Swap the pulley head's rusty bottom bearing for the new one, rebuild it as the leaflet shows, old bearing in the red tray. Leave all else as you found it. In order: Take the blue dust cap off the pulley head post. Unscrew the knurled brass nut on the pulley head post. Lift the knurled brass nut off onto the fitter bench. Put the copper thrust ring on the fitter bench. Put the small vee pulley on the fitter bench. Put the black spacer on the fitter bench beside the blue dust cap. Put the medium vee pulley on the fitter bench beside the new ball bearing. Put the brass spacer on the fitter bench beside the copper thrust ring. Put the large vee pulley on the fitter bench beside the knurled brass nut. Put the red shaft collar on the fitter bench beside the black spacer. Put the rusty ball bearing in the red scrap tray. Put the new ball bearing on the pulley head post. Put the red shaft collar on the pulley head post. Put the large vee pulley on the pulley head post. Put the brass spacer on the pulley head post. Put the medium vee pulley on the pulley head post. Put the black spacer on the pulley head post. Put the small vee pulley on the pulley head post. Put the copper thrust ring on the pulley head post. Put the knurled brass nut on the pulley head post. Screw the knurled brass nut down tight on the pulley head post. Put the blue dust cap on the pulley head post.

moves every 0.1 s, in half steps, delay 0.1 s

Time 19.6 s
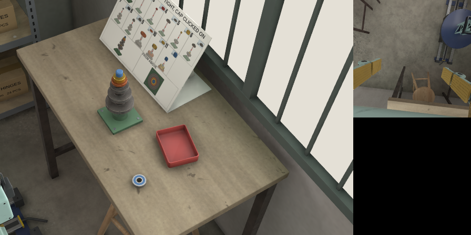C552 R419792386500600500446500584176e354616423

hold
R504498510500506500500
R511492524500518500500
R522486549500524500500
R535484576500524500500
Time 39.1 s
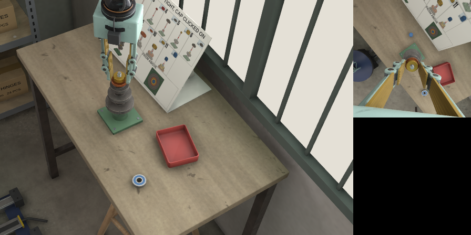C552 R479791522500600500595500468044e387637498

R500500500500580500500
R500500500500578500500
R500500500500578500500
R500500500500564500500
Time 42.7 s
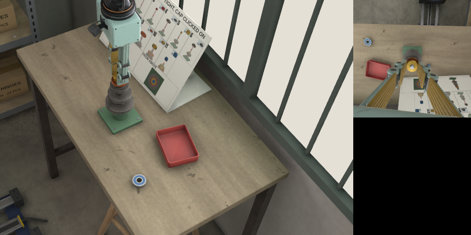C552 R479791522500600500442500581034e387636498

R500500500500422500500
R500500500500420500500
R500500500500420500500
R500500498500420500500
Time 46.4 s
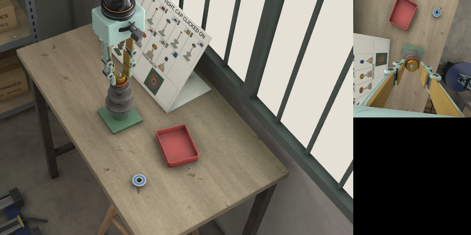C552 R479790522500600500416500445045e387637497

R500500500498578500500
R500500500498580500500
R500500500500580500500
R500500498500580500500
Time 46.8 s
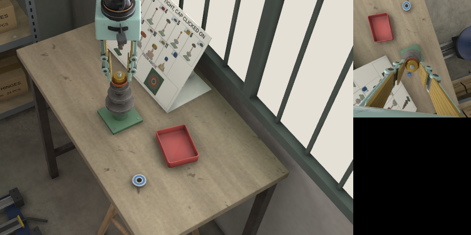C552 R479790522500600500401500511045e387637498

R500500500500580500500
R500500502500580500500
R500500500500578500500
R500500500500578500500
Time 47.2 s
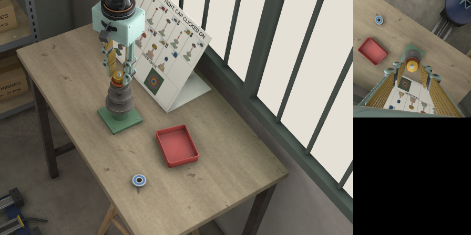C552 R479790522500600500426500567045e387637498

R500500500500580500500
R500500500500580500500
R500500500500580500500
R500500500500580500500
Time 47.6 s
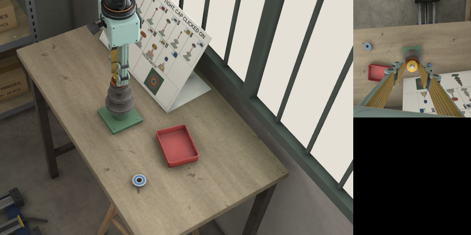C552 R479790522500600500479500598045e387637498

R500500500500578500500
R500500500500578500500
R500500500500580500500
R500500500500580500500
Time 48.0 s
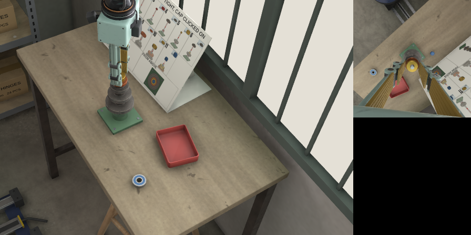C552 R479790522500600500539500592045e387637498

R500500500500580500500
R500500500500580500500
R500500500500578500500
R500500500500580500500
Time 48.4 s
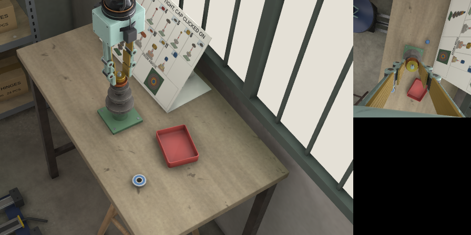C552 R479790522500600500586500552045e387637498

R500500500500580500500
R500500500500580500500
R500500500500580500500
R500500500500580500500
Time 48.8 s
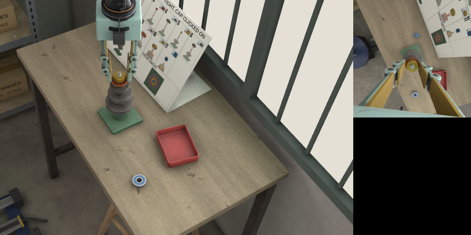C552 R479790522499600500600501500045e387637497

R500500500500578500500
R500500500500578500500
R500500500500580500500
R500500500500580500500
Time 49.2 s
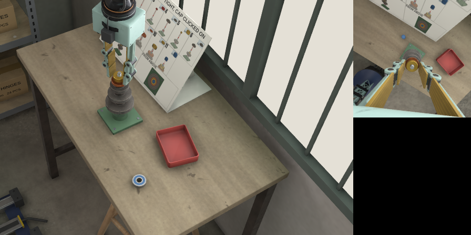C552 R479791522500600500577501436045e387637497

R500500500498566500500
R500500500498534500500
R500500500500510500500
hold
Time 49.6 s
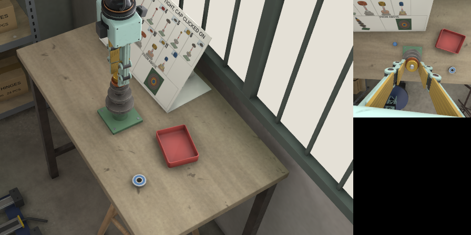C552 R479791522500600500546500411045e387637498

R500500500500498500460
R500500502500498500460
R500500500500500500460
hold
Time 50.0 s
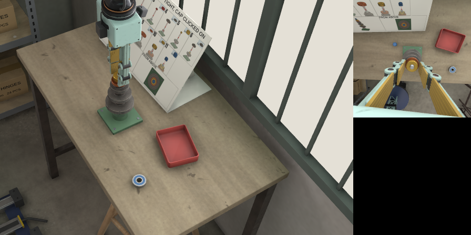C552 R479791522500600500547500411041e387637497

R500500500500500500465
hold
R500500500500486498500
R500500500500454498500
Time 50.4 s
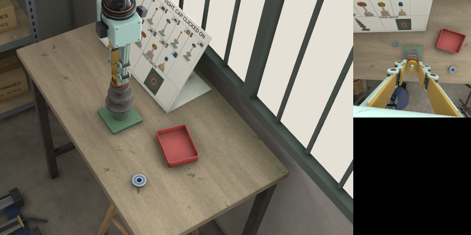C552 R479790522500600500548500412034e387636497

R500500500500430500500
R500500500498422502500
R500500500498420500500
R500500500500420500500
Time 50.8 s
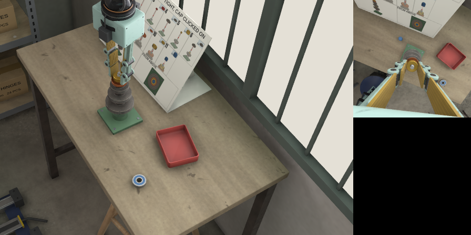C552 R479790522500600500586500448034e387637498

R500500500502420500500
R500500500500420500500
R500500500500422500500
R500500500500422500500
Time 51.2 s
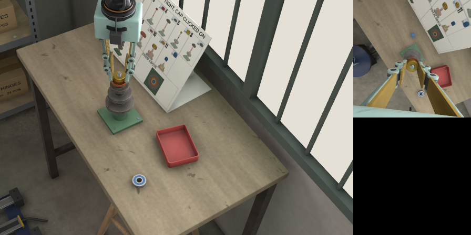C552 R479790522500600500600500508034e387637498

R500500500500420500500
R500500500500420500500
R500500500500420500500
R500500500500420500500
